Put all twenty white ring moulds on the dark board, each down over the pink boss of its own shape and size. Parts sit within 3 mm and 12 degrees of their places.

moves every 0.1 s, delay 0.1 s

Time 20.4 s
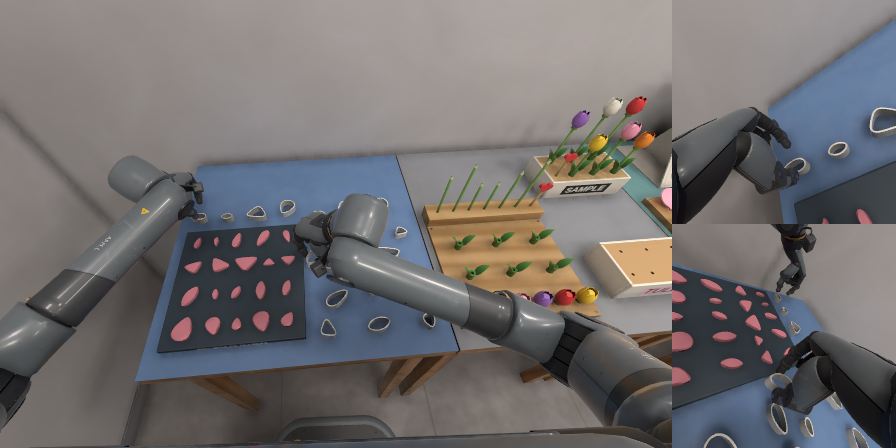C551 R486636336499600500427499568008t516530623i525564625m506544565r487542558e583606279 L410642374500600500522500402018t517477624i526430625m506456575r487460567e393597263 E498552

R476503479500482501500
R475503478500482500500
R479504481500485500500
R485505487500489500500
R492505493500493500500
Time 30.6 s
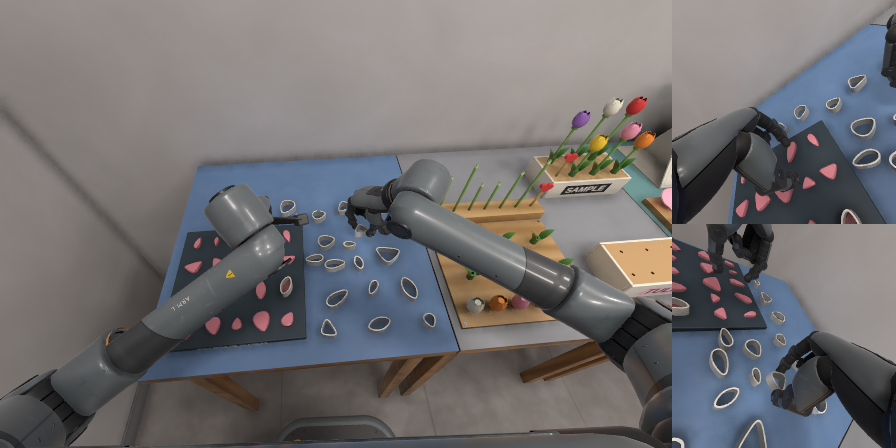C551 R509636355500600500431500573010t516527623i525564625m506544566r487542559e595597281 L456629345499600499521499402022t517481624i526427625m506456574r487460566e403608258 E498552

R446499484501503500500 L448489505501511499500
R446500484500503500500 L450492505501510499500
R447501484500503500500 L462496504501508500500
R447502484500503500500 L475501502500505500500
R447504484500503500500 L488502501
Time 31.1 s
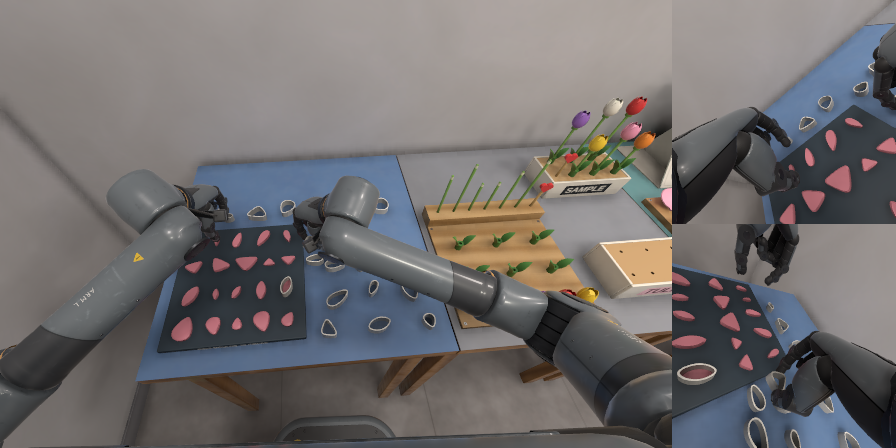C551 R483636348500600500435500576010t516527623i525564625m506544566r487542559e579604286 L435625348500600501505501400022t517481624i526427625m506456574r487460566e391601249 E498552

R449505485501503500500 L497501501500501500500
R461506488501503500500 L500500500
R475505492
R489505496
R497504499
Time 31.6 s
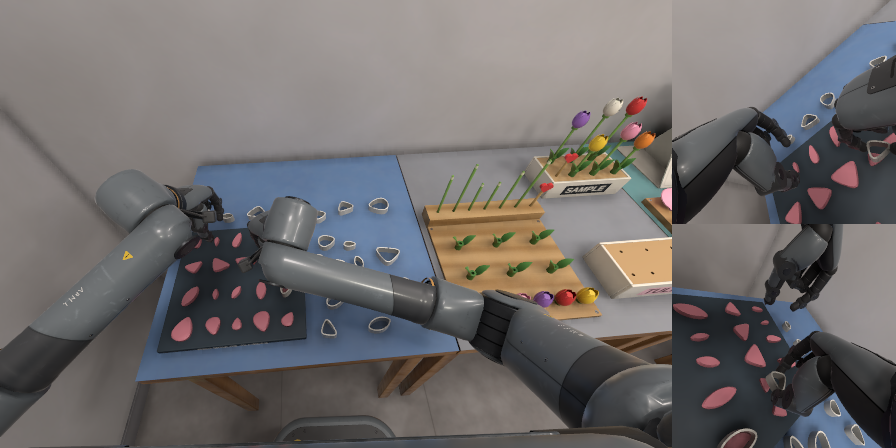C551 R462639342501600501439500579010t516527623i525564625m506544566r487542559e560607288 L433626348500600500503500400022t517481624i526427625m506456574r487460566e390600247 E498552

R500503500
R500502500
hold
hold
hold
R500504501499503501500
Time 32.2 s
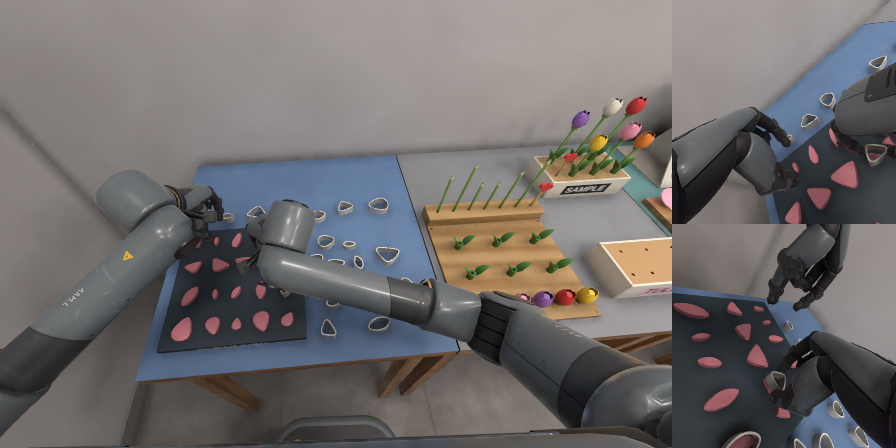C551 R462640342500600501439500579010t516527623i525564625m506544566r487542559e559607288 L433626348500600500503500400022t517481624i526427625m506456574r487460566e390600247 E498552

R499507501499506501500
R499509501499505501500
R500508500
R500507500500500500500e502499501
R500506500
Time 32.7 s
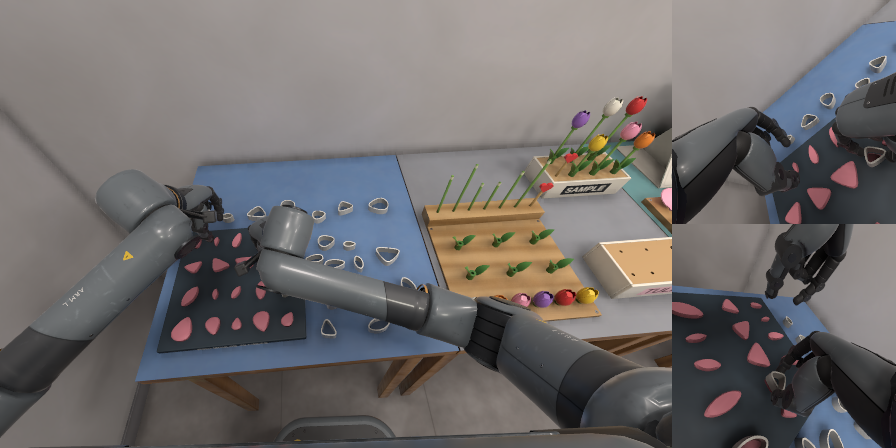C551 R462644342499600499444500583010t516527623i525564625m506544566r487542559e559608287 L433626348500600500503500400022t517481624i526427625m506456574r487460566e390600247 E498552

R500504500
R500503500
R500502500
hold
hold
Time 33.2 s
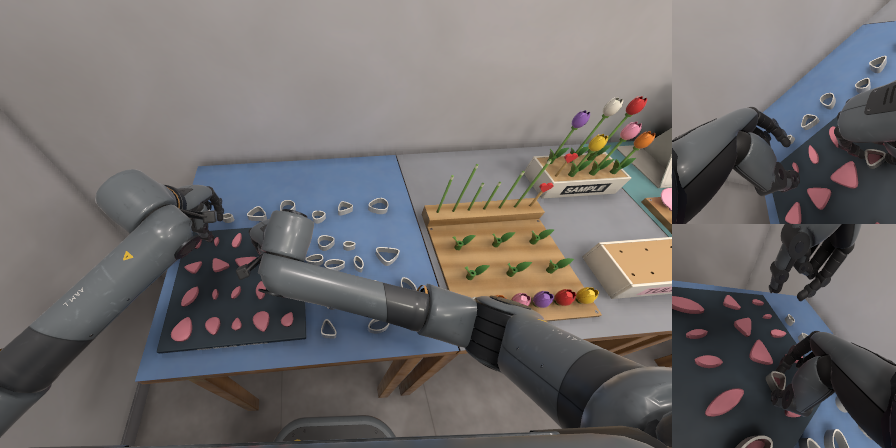C551 R462646342499600499443500582010t516527623i525564625m506544566r487542559e559608287 L433626348500600500503500400022t517481624i526427625m506456574r487460566e390600247 E498552

hold
Rt501503499i500497499 Lt500503500i500497501
Rt500501500i500499500
Rt500499500i500501500 Li500497500
Rt500498500i500502500
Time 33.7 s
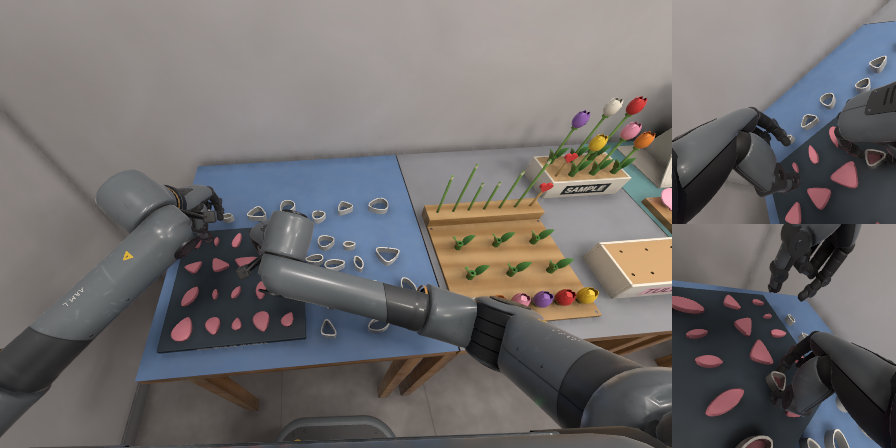C551 R462646342499600499443500582011t516526623i525565625m506544566r487542559e559608287 L433626348500600500503500400026t517483624i526425625m506456574r487460566e390600247 E498552

Rt500498500i500502500
Rt500497500i500503500
Rt501492500i501508500m500500503r500499503
Ri501508500m500500506r500499505
Rm500500506r500499506
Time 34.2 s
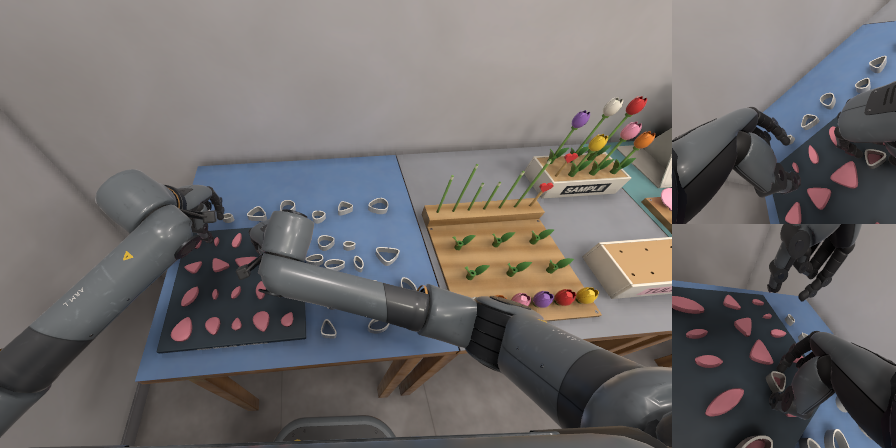C551 R462646342499600499443500582022t517519623i526573625m506544569r487541562e559608287 L433626348500600500503500400027t517483624i526424625m506456574r487460566e390600247 E498552

Rt500498500m500500505
Rm500500504r500500503
hold
hold
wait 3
R500498500
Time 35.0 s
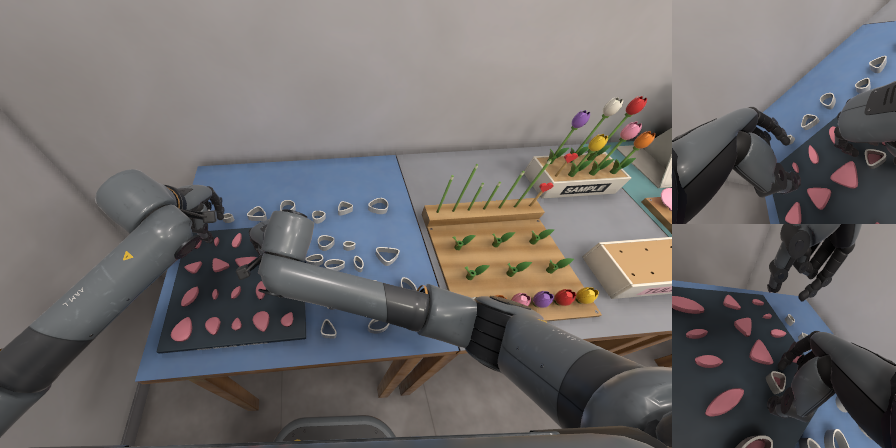C551 R462646342499600499443500582026t517517623i526575625m506544575r487540566e559608287 L433626348500600500503500400027t517483624i526424625m506456574r487460566e390600247 E498552

R501494500
R501487500
R500481500
R506480501
R516483501
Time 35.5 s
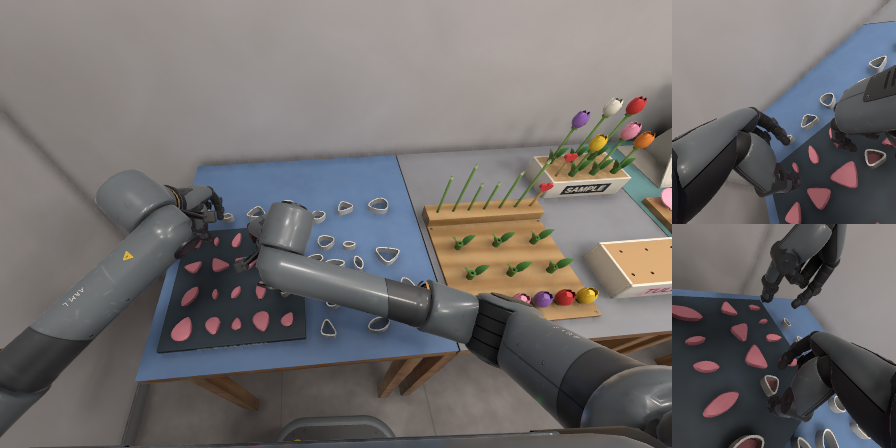C551 R463639342499600499443500582026t517517623i526575625m506544575r487540566e559607288 L433626348500600500503500400027t517483624i526424625m506456574r487460566e390600247 E498552

R531486503 L506501501500499500500
R544486505 L515503502500498500500
R552486507 L527506503500497500500
R554488507 L538509504500495500500
R553489507e542491489 L544511505500494500500
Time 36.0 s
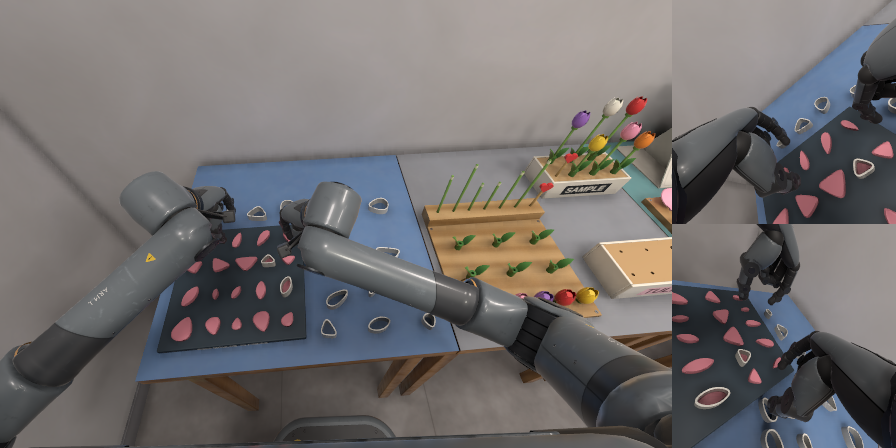C551 R485631345499600500443500582026t517517623i526575625m506544575r487540566e577606284 L443628349500600500508500400027t517483624i526424625m506456574r487460566e395604252 E498552

R553490507 L546512506500494500500
R554490507 L546512506500494500500
R554492506 L546511505500494500500
R553493506 L546511505500494500500e531508523
R553494506 L546511505500494500500
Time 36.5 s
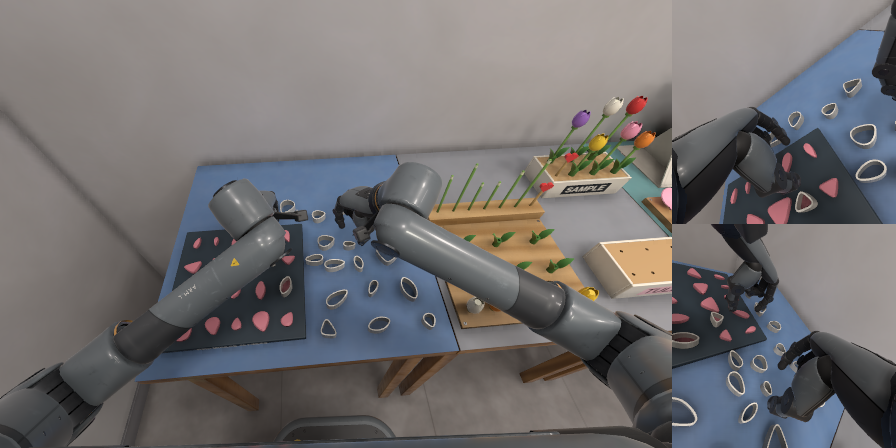C551 R514626348499600500443500582026t517517623i526575625m506544575r487540566e598599274 L468635352500600500520500402027t517483624i526424625m506456574r487460566e412611265 E498552

R553495507 L546511505500495500500
R553496507 L545512505500495500500
R546498506 L539510505500495500500
R533501504 L528507503500496500500
R518503502 L515504501
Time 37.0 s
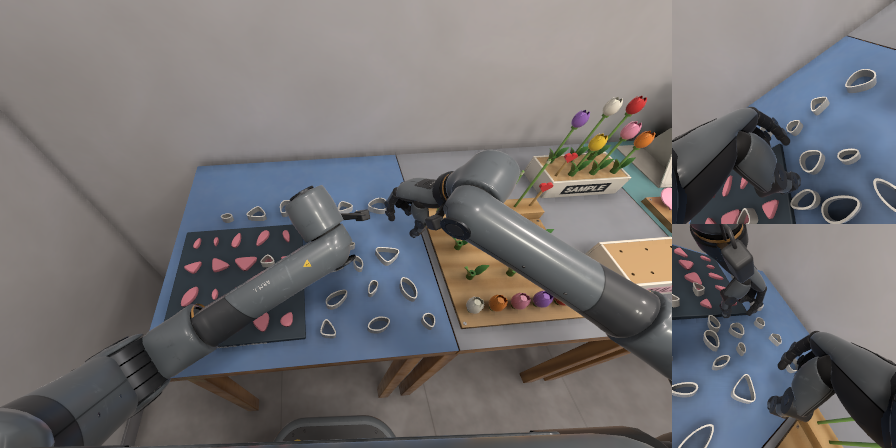C551 R539625351499600500443500582026t517517623i526575625m506544575r487540566e611591264 L489640355500600500529500404027t517483624i526424625m506456574r487460566e429613274 E498552

R507501501 L505504500
R501500500 L500503500
L499502500
hold
hold
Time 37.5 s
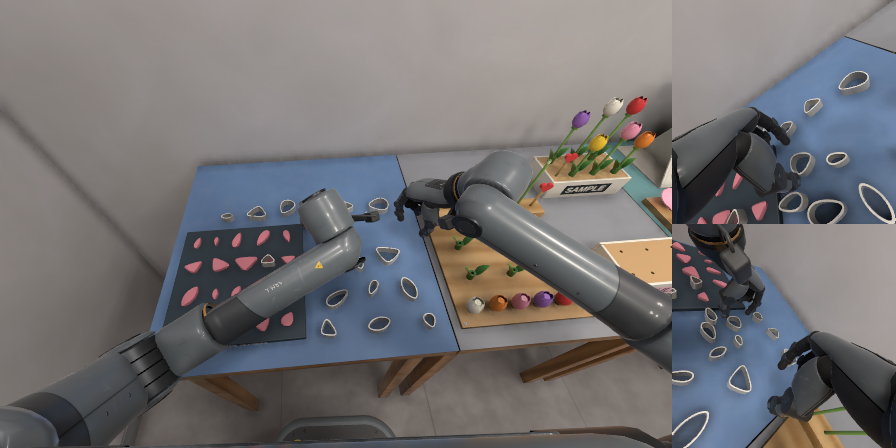C551 R541625351499600500443500582026t517517623i526575625m506544575r487540566e612590263 L490641355500600500529500404027t517483624i526424625m506456574r487460566e430613274 E498552

L500500500
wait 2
L501507499
L501514499500499500500
L500516499e498501498
L500514499e497500498
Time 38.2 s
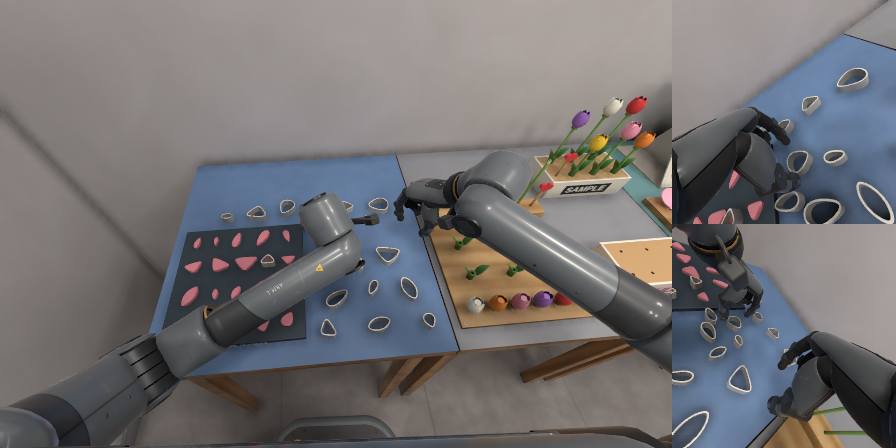C551 R541625351499600500443500582026t517517623i526575625m506544575r487540566e612590263 L491645354500600500530500405027t517483624i526424625m506456574r487460566e430613273 E498552

L500510500
L499507500
hold
hold
hold
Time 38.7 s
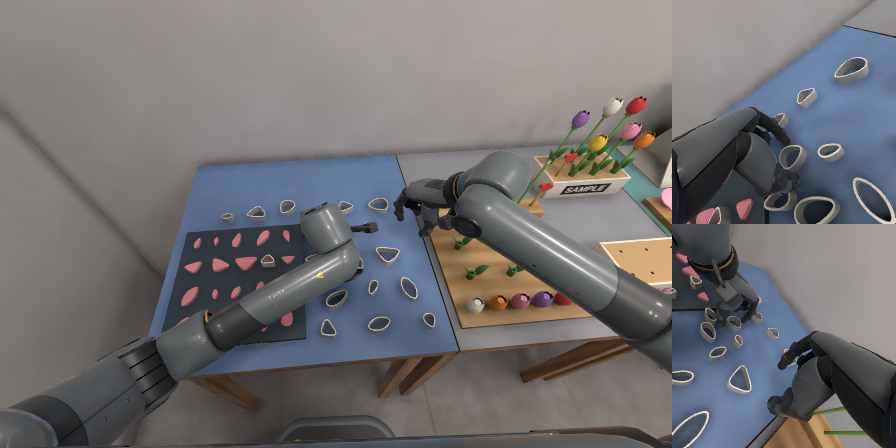C551 R541625351499600500443500582026t517517623i526575625m506544575r487540566e612590263 L491649354500600500530500405027t517483624i526424625m506456574r487460566e430614273 E498552

Rt500497500i500503500 Lt500494500i499505500
hold
Lt500494500
Lt500495500i499505500
Lt500496500
Lt500500499i500501500
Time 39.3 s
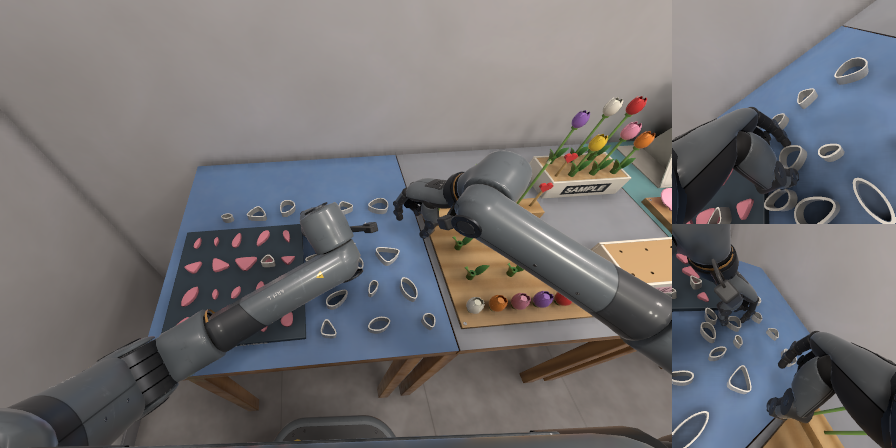C551 R541625351499600500443500582030t517515623i526578625m506544575r487540566e612590263 L491649354500600500530500405018t517477624i526430625m506456574r487460566e430614273 E498552

Lt501496499i500504499m500500499r500500499
Lt501494498i500506498m500500497r500500497
L500498500
L500493500t501493499m500500497r500500497
L500486500m500500497r500500497
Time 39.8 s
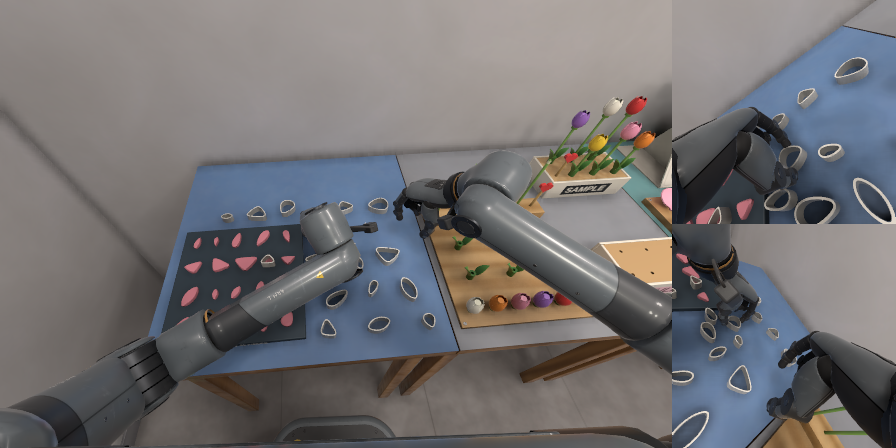C551 R541625351499600500443500582030t517514623i526578625m506544575r487540566e612590263 L490649354500600500530500405016t516476623i526431624m506456572r487460564e430614273 E498552

L500479499m500500497r500500497
L498478498500502500500m500500497r500500497
L494485496500506500500t501496500i500504500m500500497r500499498
R494501502 L488492494500510500500t501497500i500503500m500500499
R484503506 L482495491500514500500r500499500
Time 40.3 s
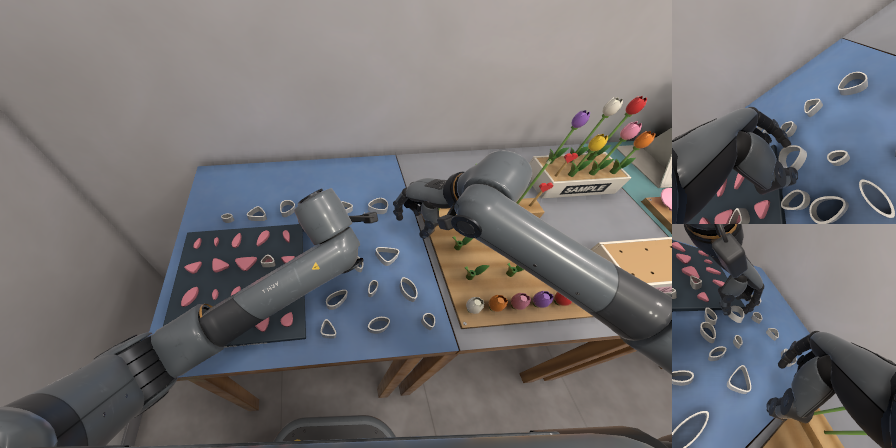C551 R541625351499600500443500582030t517514623i526578625m506544575r487540566e611590264 L489640353500600500524500403016t516476624i526430625m506456567r487459560e426613272 E498552

R471506513 L478495489500517500500i500504499m500500501r500500501
R459508519 L477496487500519500500e463492485
R451509522500501500500 L478497487500518500500
R449509522 L478498486500518500500
R450509522 L478498485499518500500
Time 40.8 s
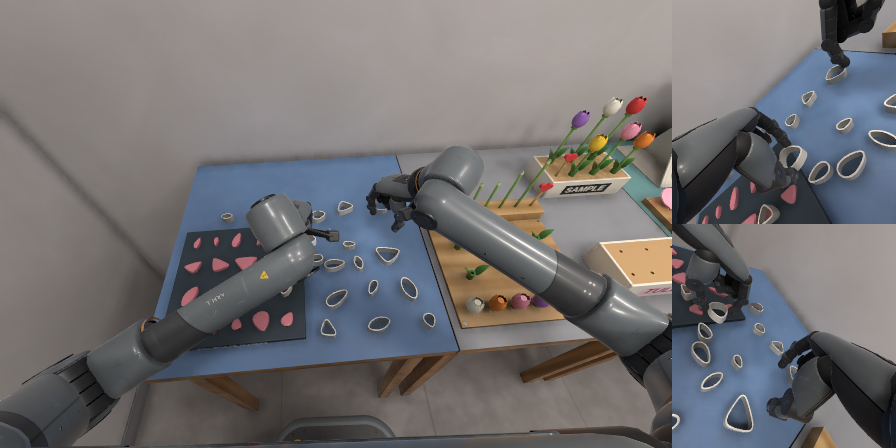C551 R521629360499600499444501583030t517514623i526578625m506544575r487540566e596597279 L478638347500600500492500400017t517476624i526430625m506456568r487459560e407609263 E498552

R451509522 L478498484499518500500
R451510522501501500500 L478498482500518500500t501496499
R450510522 L478499481500518500500
R450510522 L477499480500518499500
R451510522 L476499479500518499500
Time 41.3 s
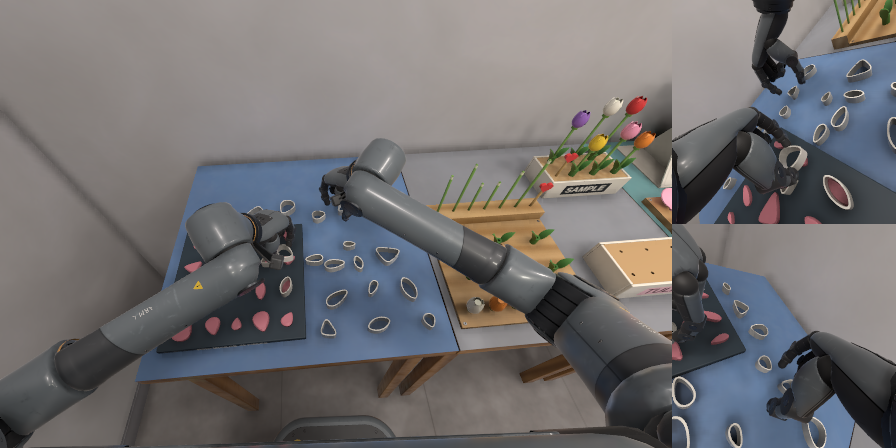C551 R495634372500600499445501583030t517514623i526578625m506544575r487540566e572599294 L466637337500600500459500409017t517476623i526430625m506456568r487459560e390599252 E498552

R451510523501501500500 L476500477500518500500
R451509523 L476501476500518500500t501495499i500505499
R458508520 L476501475500518500500m500500499r500499499
R470506514 L475501473500518500500t501494499i500506499
R484504508 L476502472500518500500m500500498
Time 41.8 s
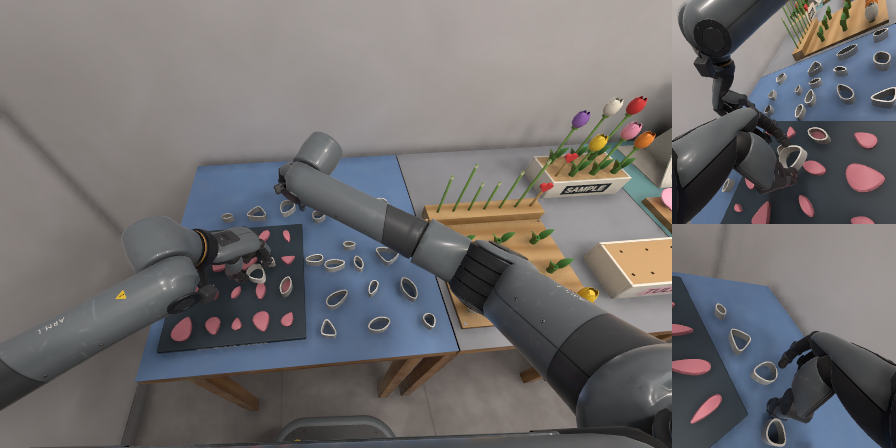C551 R471639383500600499445501584030t517514623i526578625m506544575r487540566e548592302 L453637324501600501431501428016t517476623i526430625m506456568r487459560e376578239 E498552

R495503503 L476502471499518501500r500500499
R501503501 L476503471499518501500
R501503500 L475504471500518500500r500500499
L478505474500515500500e499446502
L484505481500511500500
